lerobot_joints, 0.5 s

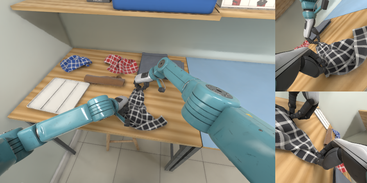R joints 80 -18 -74 4 106 -50 -84, 632 62 813, 20 2 -98, 12 99 5, 1, tips 16 41 123, 20 56 125, 5 57 124. L joints 37 35 -55 121 13 -81 54, 459 127 813, 3 0 -100, -99 15 -3, 0, tips 14 -43 122, 21 -55 125, 4 -54 124. Torso joints 277. Base. Head 9 49. Camera 157 12 1329, 65 10 -75, 15 -99 0
{"right_j1.pos": 79.6, "right_j2.pos": -17.6, "right_j3.pos": -74.2, "right_j4.pos": 3.8, "right_j5.pos": 106.3, "right_j6.pos": -49.7, "right_j7.pos": -84.2, "right_grip.pos": 1, "right_thumb_x.pos": 16.4, "right_thumb_y.pos": 41.2, "right_thumb_z.pos": 122.5, "right_index_x.pos": 20.3, "right_index_y.pos": 56.4, "right_index_z.pos": 124.8, "right_middle_x.pos": 4.7, "right_middle_y.pos": 57.3, "right_middle_z.pos": 124.4, "left_j1.pos": 37.2, "left_j2.pos": 35.2, "left_j3.pos": -54.8, "left_j4.pos": 120.7, "left_j5.pos": 13.3, "left_j6.pos": -81.4, "left_j7.pos": 53.7, "left_grip.pos": 0, "left_thumb_x.pos": 14.2, "left_thumb_y.pos": -42.9, "left_thumb_z.pos": 122.5, "left_index_x.pos": 21.4, "left_index_y.pos": -55.3, "left_index_z.pos": 124.5, "left_middle_x.pos": 3.9, "left_middle_y.pos": -53.6, "left_middle_z.pos": 123.5, "t1.pos": 277.2, "forward.pos": 0.0, "left.pos": 0.0, "turn_left.pos": 0.0, "pan.pos": 8.7, "tilt.pos": 48.8}

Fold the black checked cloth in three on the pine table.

{"right_j1.pos": 79.1, "right_j2.pos": -16.5, "right_j3.pos": -74.3, "right_j4.pos": 6.1, "right_j5.pos": 105.2, "right_j6.pos": -49.3, "right_j7.pos": -82.8, "right_grip.pos": 0, "right_thumb_x.pos": 15.7, "right_thumb_y.pos": 44.4, "right_thumb_z.pos": 121.3, "right_index_x.pos": 20.2, "right_index_y.pos": 52.7, "right_index_z.pos": 123.3, "right_middle_x.pos": 4.7, "right_middle_y.pos": 55.8, "right_middle_z.pos": 123.9, "left_j1.pos": 37.0, "left_j2.pos": 35.0, "left_j3.pos": -54.7, "left_j4.pos": 120.5, "left_j5.pos": 13.2, "left_j6.pos": -81.2, "left_j7.pos": 53.6, "left_grip.pos": 0, "left_thumb_x.pos": 17.2, "left_thumb_y.pos": -56.6, "left_thumb_z.pos": 117.3, "left_index_x.pos": 19.7, "left_index_y.pos": -43.3, "left_index_z.pos": 119.8, "left_middle_x.pos": 4.8, "left_middle_y.pos": -49.6, "left_middle_z.pos": 122.6, "t1.pos": 278.1, "forward.pos": 0.1, "left.pos": 0.1, "turn_left.pos": 0.0, "pan.pos": 8.7, "tilt.pos": 48.8}
